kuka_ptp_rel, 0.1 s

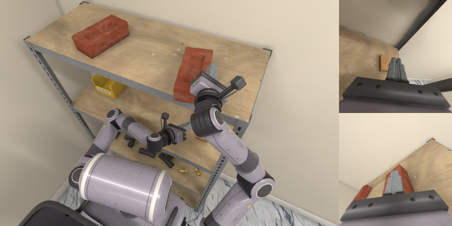R joints 130 17 -49 80 55 -90 -106, 444 -87 1601, 96 27 -9, 18 -83 -52, 0. L joints 91 13 -67 120 34 -94 -84, 452 -38 1239, 86 -36 -36, -21 -90 39, 2. Torso joints 422. Camera -19 -184 2004, 52 27 -81, 45 -89 -1

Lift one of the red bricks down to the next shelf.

R: PTP_REL {A1 -1.78, A2 1.63, A3 1.56, A4 0.98, A5 1.46, A6 1.82, A7 -1.18}
L: PTP_REL {A1 1.34, A2 0.62, A3 3.54, A4 1.29, A5 3.25, A6 -1.20, A7 0.36}
L: GRIP(0.8)
